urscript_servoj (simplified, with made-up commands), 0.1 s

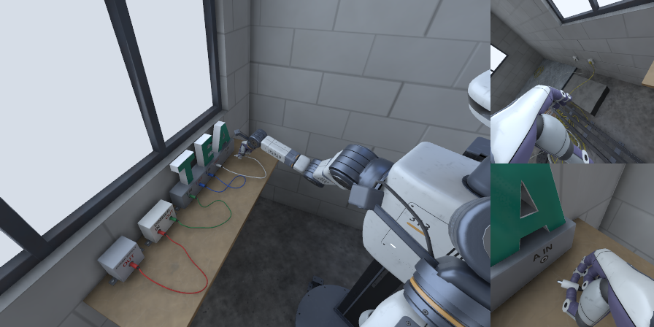R joints -35 29 84 77 26 -63 65, 1 -846 834, 41 -19 -89, -62 -78 -12, 0, tips 18 35 106, 19 57 107, 6 44 63, -10 42 57, -22 41 52. L joints 119 19 -80 108 86 -100 88, 451 -13 1244, 0 0 -100, -100 0 0, 96, tips 15 12 123, 21 -106 124, 4 -106 125, -13 -107 122, -28 -104 102. Torso joints 714. Base. Camera 569 -50 1593, -47 -61 -64, -79 61 0
right: servoj([-0.6054, 0.5067, 1.4604, 1.3444, 0.4476, -1.1000, 1.1345])
right: rq_move(254)
right: set_thumb([0.018, 0.035, 0.106])
right: set_index([0.019, 0.057, 0.107])
right: set_middle([0.006, 0.044, 0.063])
right: set_ring([-0.010, 0.042, 0.057])
right: set_little([-0.022, 0.041, 0.052])
left: servoj([2.0843, 0.3304, -1.3909, 1.8861, 1.4929, -1.7392, 1.5394])
left: rq_move(0)
left: set_thumb([0.015, 0.012, 0.123])
left: set_index([0.021, -0.106, 0.124])
left: set_middle([0.004, -0.106, 0.125])
left: set_ring([-0.013, -0.107, 0.122])
left: set_little([-0.028, -0.104, 0.102])
set_torso([0.714])
set_base([0.000, 0.000, 0.0000])

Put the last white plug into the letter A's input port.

right: servoj([-0.5120, 0.5700, 1.4348, 1.3029, 0.2435, -1.2335, 1.3961])
right: rq_move(255)
right: set_thumb([0.021, 0.056, 0.094])
right: set_index([0.023, 0.038, 0.094])
right: set_ring([-0.010, 0.042, 0.056])
right: set_little([-0.021, 0.041, 0.052])
set_base([0.000, 0.000, -0.0002])
